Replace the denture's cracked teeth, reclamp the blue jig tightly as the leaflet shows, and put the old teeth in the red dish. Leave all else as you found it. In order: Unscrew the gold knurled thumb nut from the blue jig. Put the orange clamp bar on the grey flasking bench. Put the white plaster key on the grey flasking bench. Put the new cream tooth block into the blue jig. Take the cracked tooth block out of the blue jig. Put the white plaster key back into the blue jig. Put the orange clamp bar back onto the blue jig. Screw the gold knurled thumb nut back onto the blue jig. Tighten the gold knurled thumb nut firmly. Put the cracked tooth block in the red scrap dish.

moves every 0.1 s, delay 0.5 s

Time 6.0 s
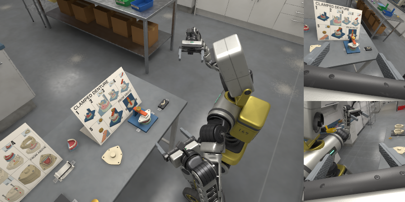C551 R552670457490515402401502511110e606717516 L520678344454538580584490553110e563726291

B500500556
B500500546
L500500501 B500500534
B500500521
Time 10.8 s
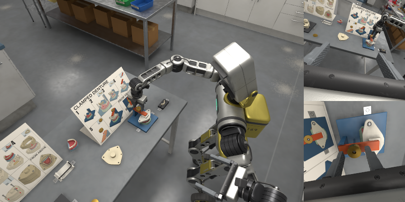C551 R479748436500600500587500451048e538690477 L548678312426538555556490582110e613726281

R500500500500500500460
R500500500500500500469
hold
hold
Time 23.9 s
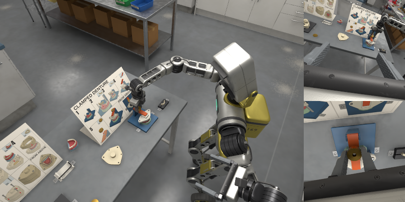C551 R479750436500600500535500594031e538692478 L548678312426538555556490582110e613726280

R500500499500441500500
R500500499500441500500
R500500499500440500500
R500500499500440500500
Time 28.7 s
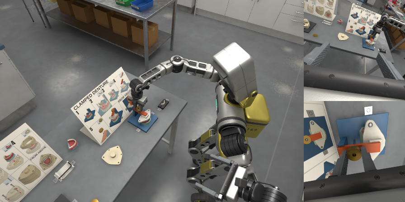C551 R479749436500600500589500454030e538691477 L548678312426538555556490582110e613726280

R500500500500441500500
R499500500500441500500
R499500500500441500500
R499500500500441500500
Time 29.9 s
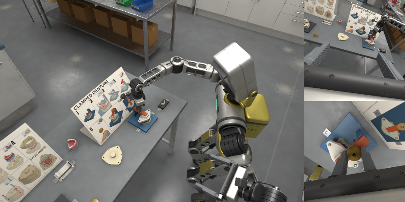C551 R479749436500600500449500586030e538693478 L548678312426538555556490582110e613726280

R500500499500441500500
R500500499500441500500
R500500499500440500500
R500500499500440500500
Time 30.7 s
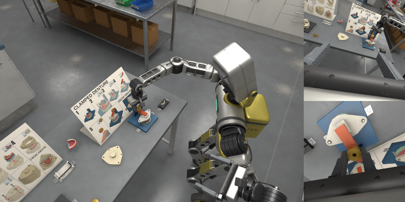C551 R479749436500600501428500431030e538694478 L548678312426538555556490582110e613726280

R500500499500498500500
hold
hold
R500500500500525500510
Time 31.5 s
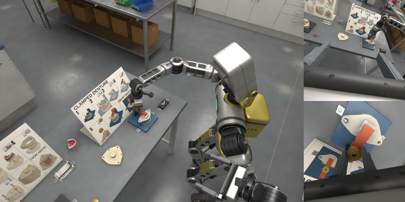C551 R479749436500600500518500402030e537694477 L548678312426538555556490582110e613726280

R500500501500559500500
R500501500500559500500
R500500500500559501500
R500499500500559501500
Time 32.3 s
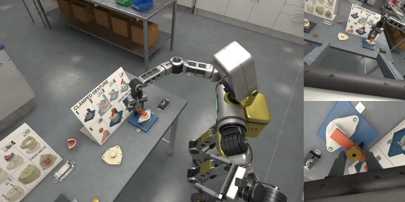C551 R479749436500600500403501474040e537693477 L548678312426538555556490582110e613726281

R500500500500559500500
R500500500500559500500
R500500500500559501500
R500500500500559501500
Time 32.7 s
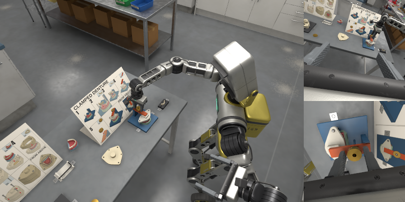C551 R479749436500600500420500560040e537693477 L548678312426538555556490582110e613726281

R500500500500559500500
R500500500500559500500
R500500500500559500500
R500500500500559500500
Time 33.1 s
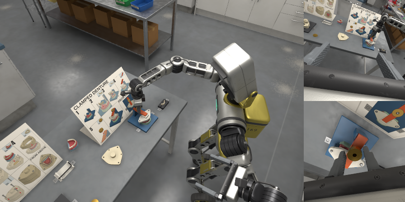C551 R479749436500600500497500600040e538692477 L548678312426538555556490582110e612726280

R500500500500559500500
R500500500500559500500
R500500500499555500460
R500500500499534500500
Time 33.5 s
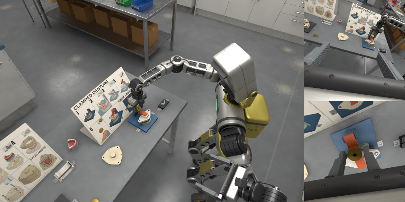C551 R479749436500600500576500565040e538691477 L548678312426538555556490582110e612726280

R500500500500512500500
hold
R500500500500496500500
R500500500500475500500
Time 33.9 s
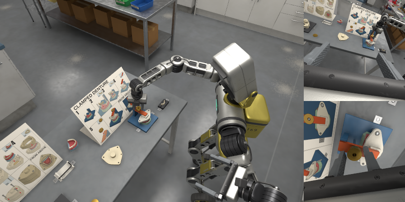C551 R479749436500600501598500481040e538691477 L548678312426538555556490582110e612726280

R500500500500452500500
R500500500500443500500
R500500500500441500500
R500500500500441500500
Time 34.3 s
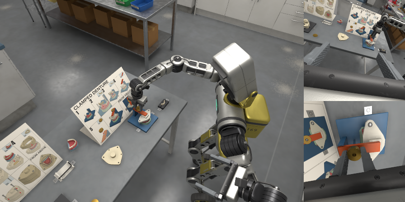C551 R479749436500600500588500452029e538691477 L548678312426538555556490582110e612726280

R500500500500441500500
R500500500500441500500
R499500500500441500500
R499500500500441500500
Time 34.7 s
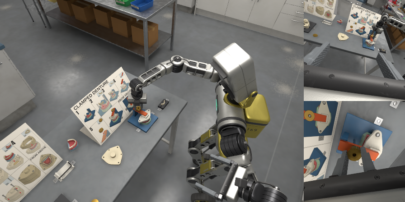C551 R479749436500600500600500509029e538691477 L548678312426538555556490582110e612726280

R499500500500441500500
R499500499500441500500
R499499499500441500500
R499499499500441500500
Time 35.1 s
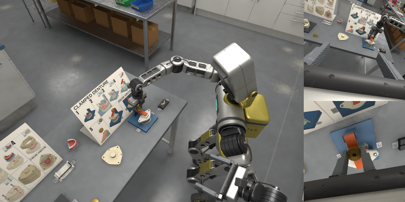C551 R479749436500600500555500584029e538692477 L548678312426538555556490582110e612726280

R499499499500440500500
R499498499500440500500
R499498499500441500500
R500498499500441500500
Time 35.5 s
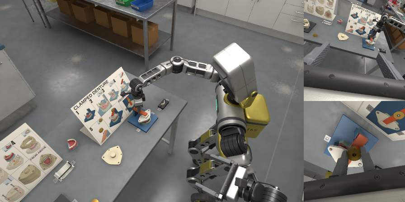C551 R479749436500600500469500595029e538693477 L548678312426538555556490582110e612726280

R500497499500441500500
R500497499500441500500
R500497499500441500500
R500496499500441500500
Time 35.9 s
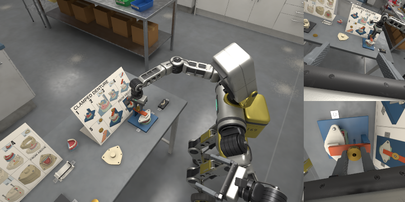C551 R479749436500600500406500534029e538693478 L548678312426538555556490582110e612726280

R500498499500441500500
R500500500500441500500
R500500500500445499500
R500500500500466500500
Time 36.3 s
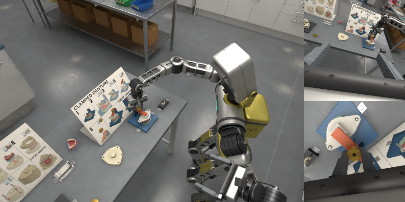C551 R479749436500600500414500448029e538694478 L548678312426538555556490582110e612726280

R500500500500488500500
hold
hold
R501490500
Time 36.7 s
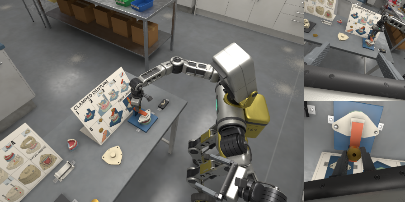C551 R479748436500600500487500401029e538693478 L548678312426538555556490582110e612726280

R502482503500502500500
R510489516500513500500
R519502531500526500500e515496535
R523512538500537500500e519501540
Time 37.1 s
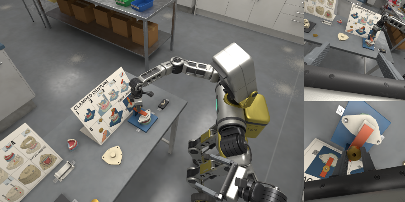C551 R479748436500600500518500402029e538694478 L548678312426538555556490582110e612726280

R524517537500545500500
R524520536500549500500
R524520537500550499500
R523519537500550500500
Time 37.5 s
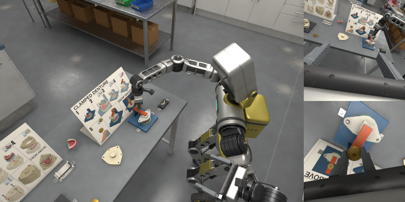C551 R481743438500600500510500400029e539691481 L548678312426538555556490582110e612726280

R523519537500549500500
R523520536500549500500
R523522535500548500500
R520525531500540500500
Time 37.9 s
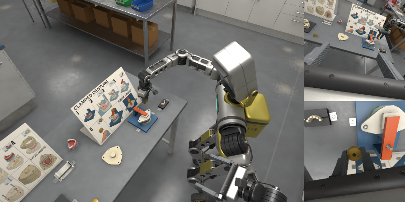C551 R491750455499600500448500415029e548693499 L548678312426538555556490582110e613726281

R516527526500530500500
R509523515500517500500
R503516505
R500509500e499499500
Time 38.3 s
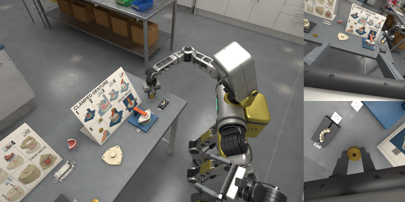C551 R501759472500600501403500474029e561697511 L548678312426538555556490582110e613726281

R500504499500500500500
hold
R500500500500500500519
hold
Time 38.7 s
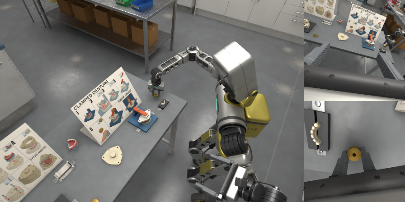C551 R508770483500600500402500520029e569702517 L548678312426538555556490582110e613726281

hold
hold
hold
hold
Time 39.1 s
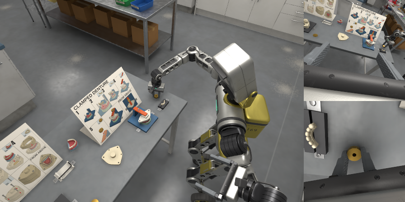C551 R508773482500600500402500521029e569702517 L548678312426538555556490582110e612726280

R500490500
R499480498499502500500
R494473488497512501500
R488470477495524502496
R483472469494535504500
R481478465492542505500
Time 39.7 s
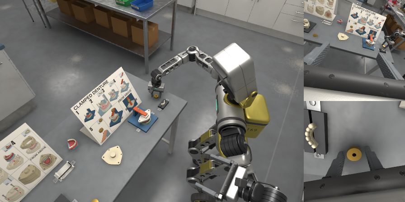C551 R508773483500600500402500521048e569702517 L548678312426538555556490582110e612726280

R479482463492545507500
R477483463494546508500
R477482464495547509500
R478482464497547510500
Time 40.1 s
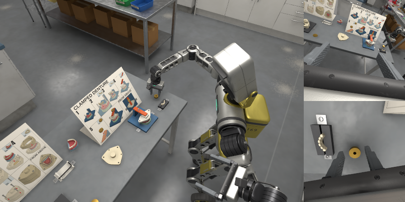C551 R505762477498600496408499539048e568698516 L548678312426538555556490582110e612726280

R479482466499546511500e471488471
R479483467500546511500e468487463
R478484466501544510500
R480489467503539508500
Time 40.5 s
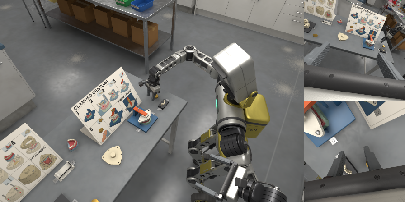C551 R496753461484598492451499587044e561697512 L548678312426538555556490582110e612726280

R486506475502525505500
R493524486501511503500
R497526496500503501500
R499517499
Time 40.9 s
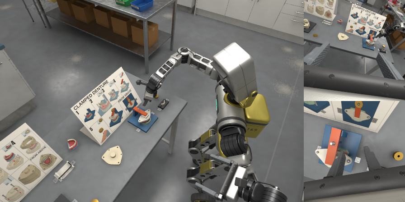C551 R487745446467594507520499598044e549692499 L548678312426538555556490582110e612726280

R500509499
R501504500
R500502501
R500501501500500500460
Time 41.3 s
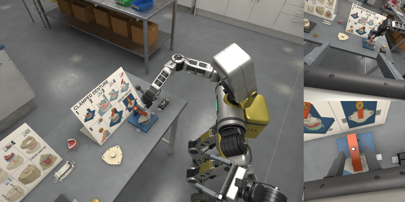C551 R480747435465591524556500583044e539693482 L548678312426538555556490582110e612726280

R500500500500500500460
R500500499500500500476
hold
R500500500
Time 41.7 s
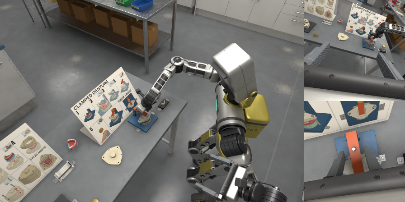C551 R480752434465591524556500583044e539696481 L548678312426538555556490582110e612726280

hold
hold
R500491500
R500481500
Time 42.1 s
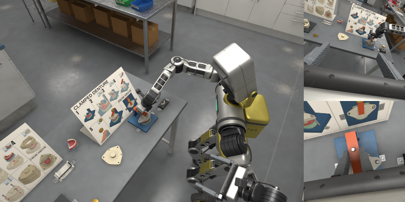C551 R480752435465591524556500583023e539696481 L548678312426538555556490582110e612726280

R500475500
R502476502
R509487513500504500500
R516499525500508500500
R519512535500512500500
R520522538500515500500
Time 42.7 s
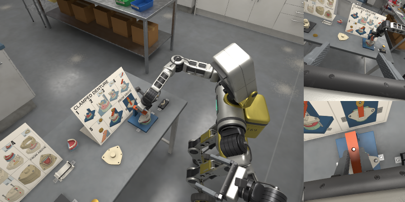C551 R480747435465591524556500583023e539694482 L548678312426538555556490582110e612726280

R517526540500517499500
R513526541500517499500e515510521
R510528540500517500500e513511517
R507531537500516500500e511514513
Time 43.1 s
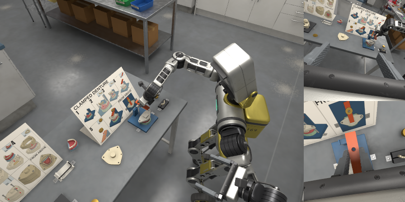C551 R485743442467591526563500578023e542691487 L548678312426538555556490582110e612726280

R505534529500513500500e508516508
R503533520501510500500e504515503
R501525510e501510500
R500515503500502500500
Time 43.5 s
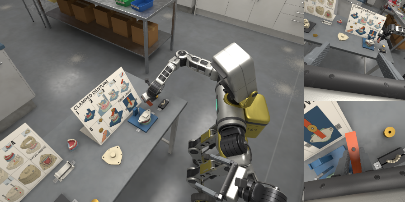C551 R491754460475591533580500559023e548696498 L548678312426538555556490582110e612726280

R500507500
R500504499
hold
R500501500500499500521
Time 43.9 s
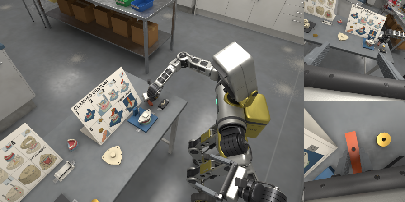C551 R493769472482591538590499544023e552702502 L548678312426538555556490582110e613726281

hold
hold
hold
hold
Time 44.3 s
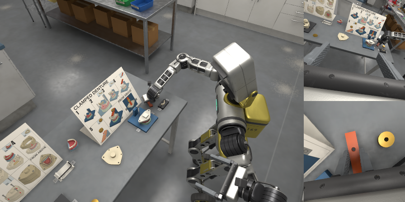C551 R493772472482591538590500543023e551704501 L548678312426538555556490582110e612726280

hold
R500489500
R500478497500499500506
R501470485500495500500
R503467471499489500500
R502469460499485499500
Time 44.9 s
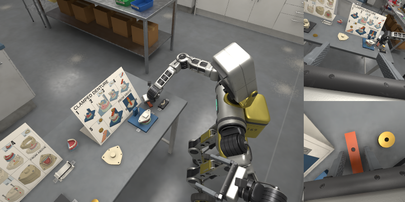C551 R493772472482591538590500544044e552705501 L548678312426538555556490582110e613726280

R501474455500483499500
R497477452499482499500
R494478452499482499500
R490479451499483499500e483486471
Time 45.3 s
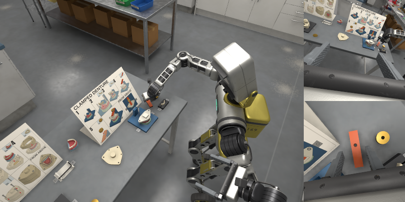C551 R494762467480591536587500549050e551701502 L548678312426538555556490582110e613726280

R487485453499484499500
R489504466499490500500
R494523481499496500500
R497526492
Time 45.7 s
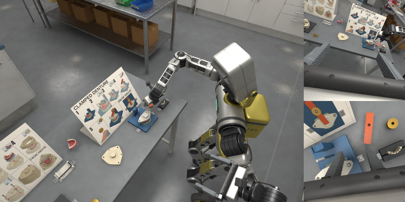C551 R493751447472592529571500570050e546696495 L548678312426538555556490582110e613726280

R499518498
R500510500
R500505501
hold
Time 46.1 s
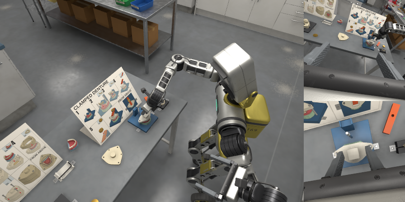C551 R489749430468592522557500582050e540693483 L548678312426538555556490582110e612726280

hold
R500500500500499500460
R500500500500499500460
R500500500500500500460
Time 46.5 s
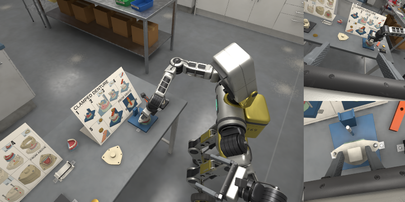C551 R489756429468592522557500582050e539697481 L548678312426538555556490582110e612726280

R500500500500500500490
R500500500500500500490
R500500500500500500490
hold
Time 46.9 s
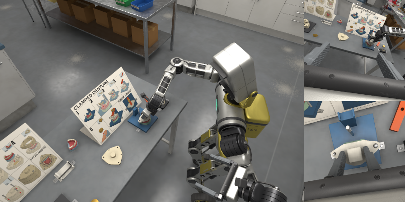C551 R489756429468592522556500583031e539697481 L548678312426538555556490582110e612726280

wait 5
R500491500 L495505510500501500460
R501481500 L490512521499502499460
R501474500 L485518532498505498460
R505475501 L482521539497509497461
R520489506 L482523542496513496500e489493494
R536505511 L483523541495516496500e484488490
R543515514 L484522541494517496500e480481487
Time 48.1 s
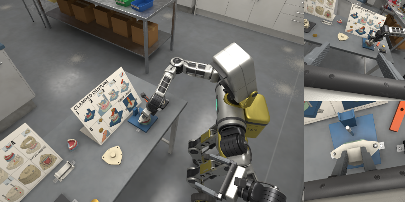C551 R489755429468592522556500583031e539697481 L547679313426538556557490582102e613726280

R544520514 L484522540493517496500e475475485
R543524513 L484522539493517497500e471471486
R540528512 L484522539493517497500e465468487
R532532509 L484522538492517497500
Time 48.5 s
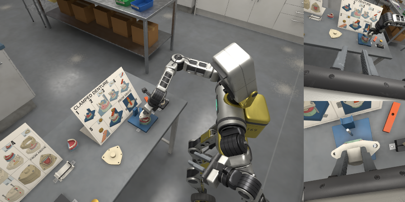C551 R493746430468592522556500583031e540692484 L540688329436544563566490574032e611725279

R522534506 L484522538492517498500
R511528503 L483522538493517499500
R504518502 L483522537493517499500
R500509500 L483522537492517499500
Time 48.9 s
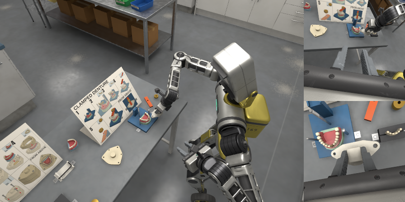C551 R512754436467592522556500583031e546696494 L532698347457554572583492555032e600715273

R500503500 L483522537492517500500
L483522537492517501500
L483522537492517501500e446475535
L482522537492517502500
